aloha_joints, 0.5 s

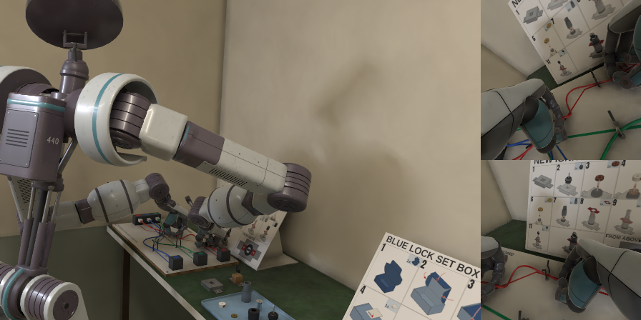R joints 73 50 -99 112 12 -56 133, 637 -121 815, 19 48 -85, 86 -50 -9, 0, tips 24 48 134, 28 65 136, 9 56 79. L joints 36 18 -38 102 8 -79 24, 668 35 817, 0 11 -99, -97 25 3, 0, tips 25 -47 134, 28 -64 135, 9 -56 79. Torso joints 540. Base. Camera -975 -981 1481, 90 41 -17, 42 -91 6
[0.633, 0.311, -0.670, 1.779, 0.147, -1.376, 0.427, 0.00, 0.025, -0.047, 0.134, 0.028, -0.064, 0.135, 0.009, -0.056, 0.079, 1.274, 0.872, -1.722, 1.953, 0.211, -0.980, 2.329, 0.00, 0.024, 0.048, 0.134, 0.028, 0.065, 0.136, 0.009, 0.056, 0.079, 0.540, 0.000, 0.000, 0.000]

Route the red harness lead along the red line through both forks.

[0.635, 0.293, -0.637, 1.753, 0.171, -1.372, 0.457, 0.00, 0.025, -0.054, 0.130, 0.030, -0.058, 0.132, 0.009, -0.056, 0.079, 1.274, 0.871, -1.722, 1.952, 0.212, -0.980, 2.328, 0.00, 0.025, 0.056, 0.130, 0.029, 0.057, 0.132, 0.009, 0.056, 0.079, 0.540, 0.000, 0.000, 0.000]
